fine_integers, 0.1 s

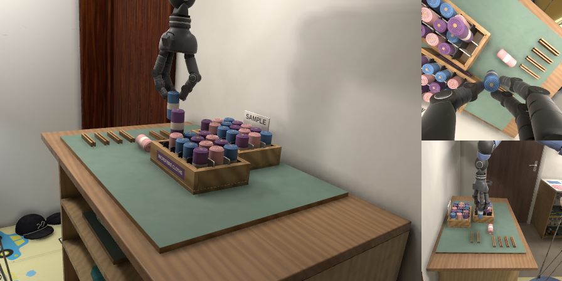R 676 89 181, -2 -1 -100, -76 65 1, 20, tips 0 -26 176, 15 24 178, -15 9 177. Base. Camera 479 -918 339, 29 92 -28, 96 -28 8
67598,8932,18056,12967,-28377,-49,1960,0,-2587,17593,1517,2385,17814,-1517,861,17713,0,0,0

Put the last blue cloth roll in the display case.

69876,4496,19402,12815,-28374,87,467,0,-2004,17424,1517,1834,17601,-1517,585,17595,1,-8,-4
